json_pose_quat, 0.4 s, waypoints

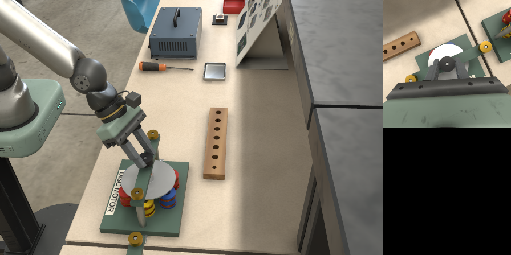R 527 -274 142, 48 -18 -86, -34 -94 0, 35. Camera 726 -932 782, -10 76 -64, 99 10 -4
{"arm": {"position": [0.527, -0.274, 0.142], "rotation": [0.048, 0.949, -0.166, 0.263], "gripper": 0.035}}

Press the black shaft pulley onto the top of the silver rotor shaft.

{"arm": {"position": [0.527, -0.275, 0.143], "rotation": [0.045, 0.951, -0.167, 0.255], "gripper": 0.025}}
